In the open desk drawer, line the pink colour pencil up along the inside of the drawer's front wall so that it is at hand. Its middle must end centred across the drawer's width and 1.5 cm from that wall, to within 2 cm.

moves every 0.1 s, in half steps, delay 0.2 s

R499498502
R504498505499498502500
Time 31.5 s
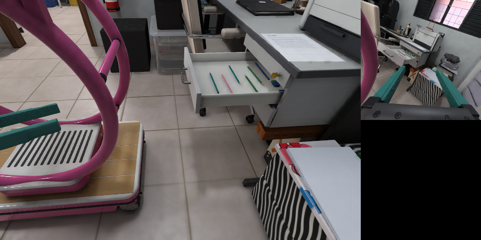C543 R452551306584507554553469421080e372453270

R513500510496498502500
R532504521492494504500
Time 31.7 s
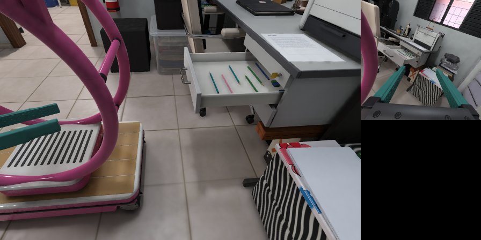C543 R452551307584508554554469421080e372453270

R549508535487490508500
R567510548483486512500
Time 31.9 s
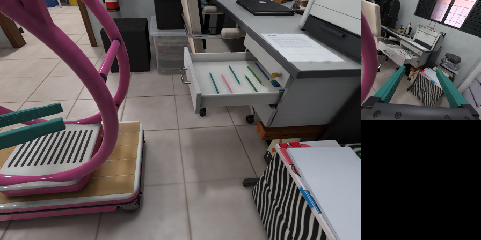C543 R455552308583510555555468423080e375453269

R579512562479484514500
R585512570478482516500
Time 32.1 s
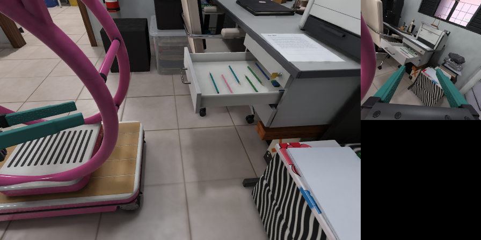C543 R462553313580517558560466428080e382451267

R587512571478482516500
R586512572478482516500
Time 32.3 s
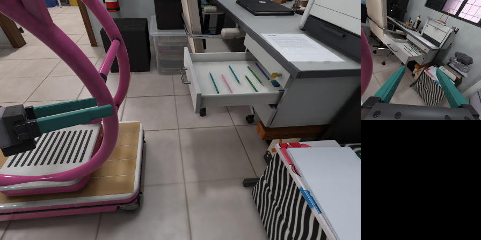C543 R471555320575525562566464435080e392448265

R583512576478482516493
R581512579476484515500e590492500
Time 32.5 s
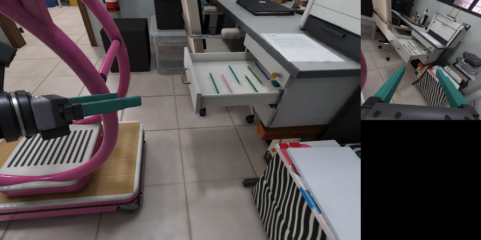C543 R480556327569534564572463442080e402446264

R580512580475484516486e588500504
R577512581478482516500e590504508
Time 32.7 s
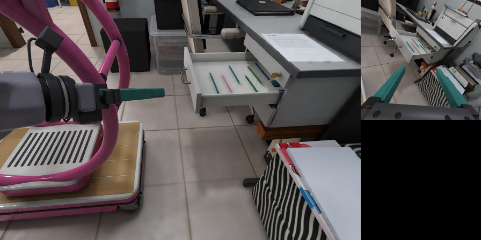C543 R489558335563543565578463450080e412446264

R577512581478482516492e592512512
R574512581476482515500
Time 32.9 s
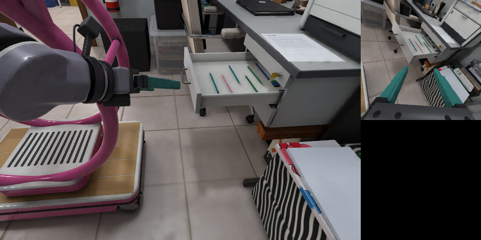C543 R497559343556552565583463458066e422446265

R572512584476482515492
R569514585476484515500
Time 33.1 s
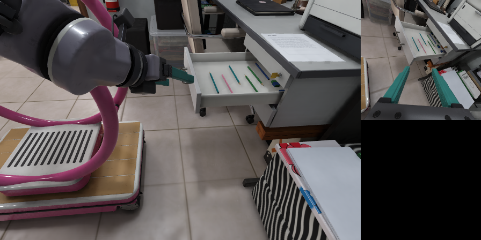C543 R505561352549559564587465466058e431448266

R569516585478484516493
R567518583478482516500
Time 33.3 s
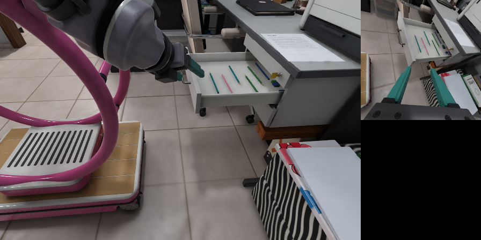C543 R512563361541567562591467475050e439454268

R566518585476482515492
R562520587476484515500e649488585
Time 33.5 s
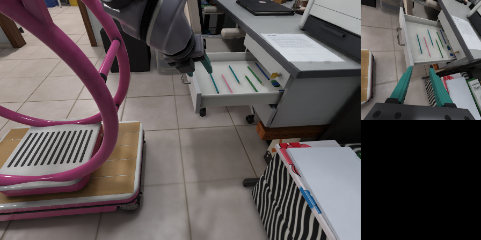C543 R520565369533574559594471483043e453455274

R560526586476484515493e652476605
R562530587476482515500e650470623
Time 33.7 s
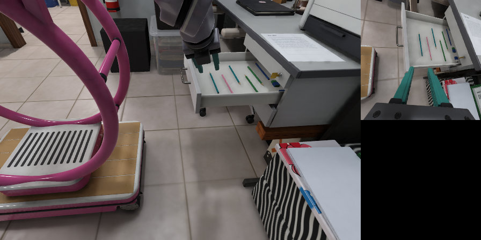C543 R526567378526580554596475491035e468454282

R560532586478482513494e631484629
R556538585482486514500e601512619
